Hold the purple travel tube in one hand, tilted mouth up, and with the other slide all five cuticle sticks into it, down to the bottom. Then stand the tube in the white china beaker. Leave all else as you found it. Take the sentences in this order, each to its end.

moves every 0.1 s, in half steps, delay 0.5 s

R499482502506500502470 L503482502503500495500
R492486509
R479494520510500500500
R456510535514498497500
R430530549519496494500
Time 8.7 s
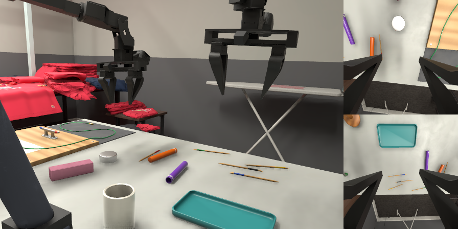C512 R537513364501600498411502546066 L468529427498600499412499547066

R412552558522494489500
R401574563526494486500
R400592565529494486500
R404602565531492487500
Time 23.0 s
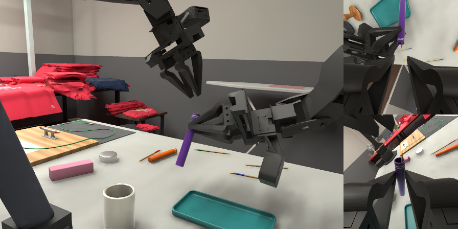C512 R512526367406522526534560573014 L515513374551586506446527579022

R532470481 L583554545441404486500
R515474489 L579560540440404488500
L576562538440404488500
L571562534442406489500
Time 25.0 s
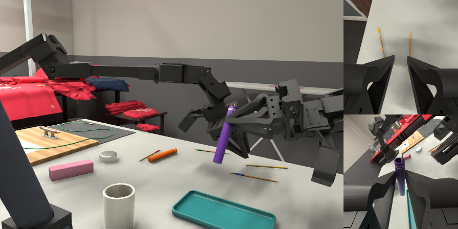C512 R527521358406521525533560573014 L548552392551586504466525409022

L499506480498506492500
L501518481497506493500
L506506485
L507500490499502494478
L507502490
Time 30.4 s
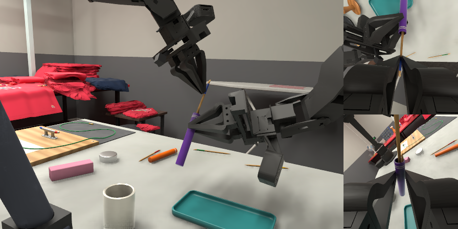C512 R512527368406522526534560572014 L519514376555584506449528581003

hold
hold
L498458496500500490513
L497456498500500490519
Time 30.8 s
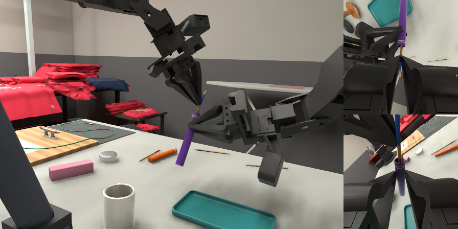C512 R512527368406522526534560572014 L517519373555583506449528581003

L493446507498500492500
L486438520496498495500
L473438550491494503500
L462446583484488513500
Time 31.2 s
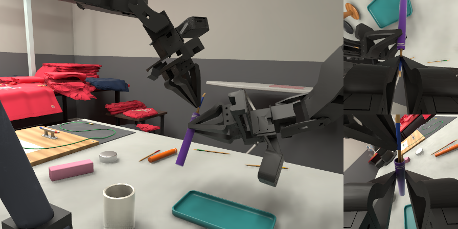C512 R512527368406522526534560572014 L517519373555583506449528581004

L455474615477482526500
L449508630471476538500
L446540635467474545500
L445566632465474551500
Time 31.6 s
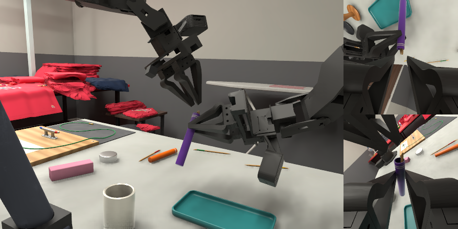C512 R512527368406522526534560572014 L515518373554584505449528581022

L450570626463474550500
L456574620464474548500
L460580611464474548500
L464584602467476545500
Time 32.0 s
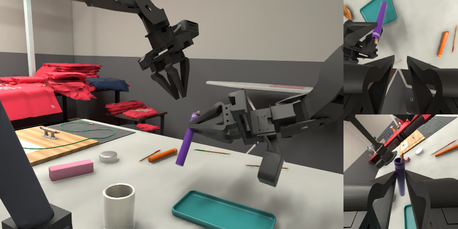C512 R512527368406522526534560572014 L507519389537593499436527572022

L472578583471478538500
L482564565477482530500
L492538540485488519500
L501514520
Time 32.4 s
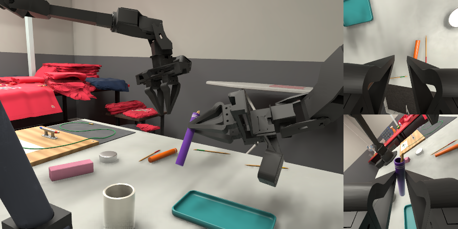C512 R512527368406522526534560572014 L499534409509598483420518557022

L506494509497498501500
hold
hold
hold
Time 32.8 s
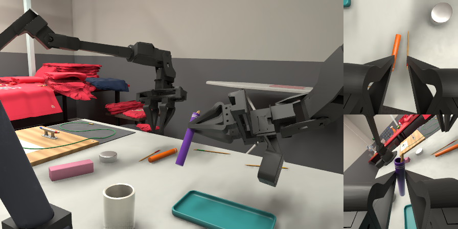C512 R512526368406522526534560572014 L493549422489594467411506545022

L504496505502500497500
L499510504503500499500
L499528504
L496542502503502502500
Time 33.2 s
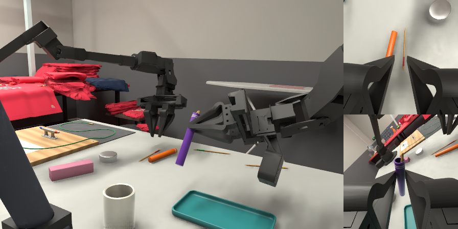C512 R512526368406522526534560572014 L493552423486592464411503545022

L498546503
L499542502
L502530501
L503520499
L503508499
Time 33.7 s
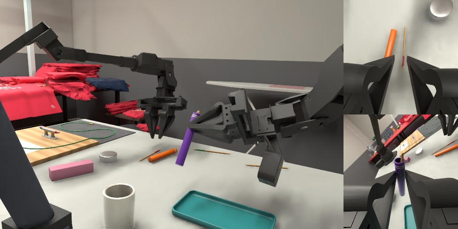C512 R512526368406522526534560572014 L493554423485593465410503544022

hold
L503502499501502498478
hold
hold
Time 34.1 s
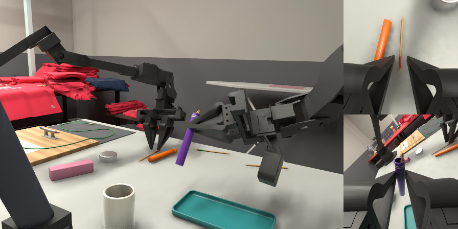C512 R512526368406522526534560572014 L492562424484593466411501545022

L509502494501502496500
hold
hold
hold
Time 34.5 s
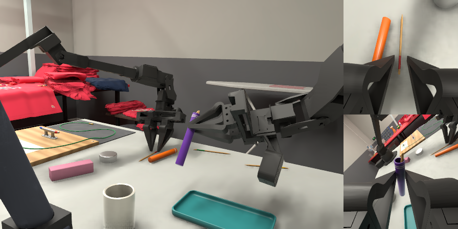C512 R512526368406522526534560572014 L491563424483592466411500545018

hold
L509468494505502493500
L513436492507502490500
L521400483512506482500
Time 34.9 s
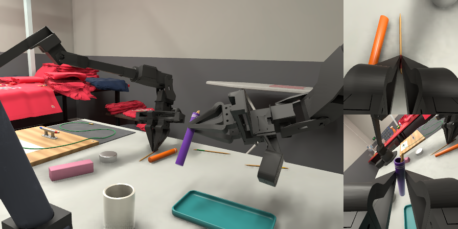C512 R512526368406522526534560572014 L491563425484592466410501544003

L534362472520512470500
L550334459527516458500
L561322447532520449500
L568320433536520444500
L570320422537520443500
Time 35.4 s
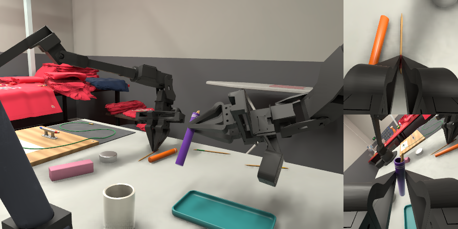C512 R512526368406522526534560572014 L491563424484593466410501544002

L571326415538520441500
L570328412538520441500
L573326412538520441500
L576324411537520438500
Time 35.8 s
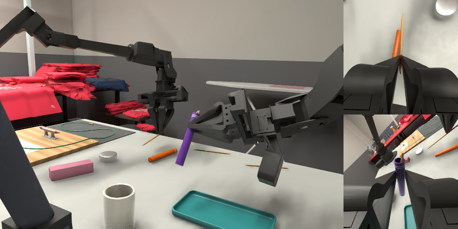C512 R511526368406522526534560573014 L498543419499598479415510551003

L574330410536520440500
L568338411534518441500
L551368416528516449500
L535398424523512460500
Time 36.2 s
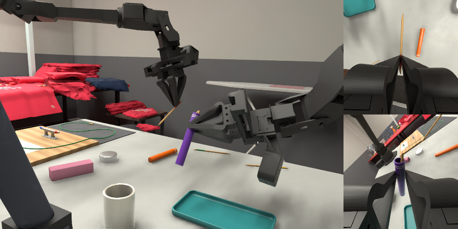C512 R511526368406522526534560573014 L507525408521598494424520562003

L515432443516508470500
L499460458509504480500
L490474472506502485500
R497482505 L487474484
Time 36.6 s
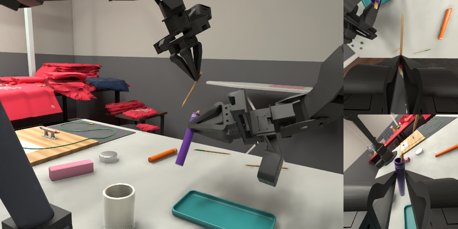C512 R511526368406522526534560573014 L519507395545589508438525574003

L488468489
hold
hold
hold
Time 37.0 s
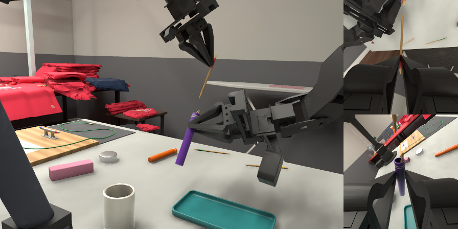C512 R511526368406522526534560573014 L524500384558580514446526580003

hold
L497464491
L498470489500500493500
L496468488498500492500
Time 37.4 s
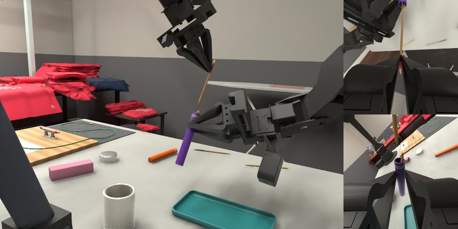C512 R511526368406522526534560573014 L523502383559579515446525580003

L492466487
L491470489
L489474485
L488476482
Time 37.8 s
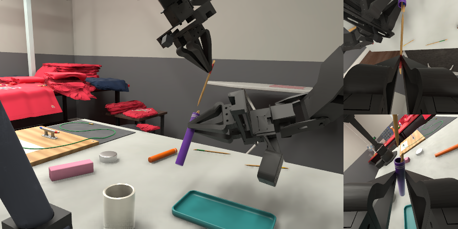C512 R511526368406521526534560573014 L523503383559579515446525580003

L486480478
L485490473
L482500470
L481506468
